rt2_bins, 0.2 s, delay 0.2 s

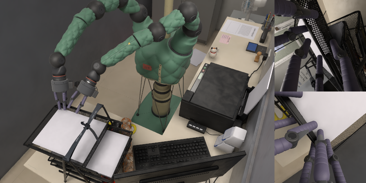R 782 -223 1010, 45 24 -86, 87 10 49, 22. L 767 -158 1018, 83 -14 -55, -56 -7 -83, 48. Camera 1233 501 1948, -57 -35 -75, -48 88 -4

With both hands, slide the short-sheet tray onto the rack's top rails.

0 128 130 128 128 129 128 255 128 128 128 128 128 128 135
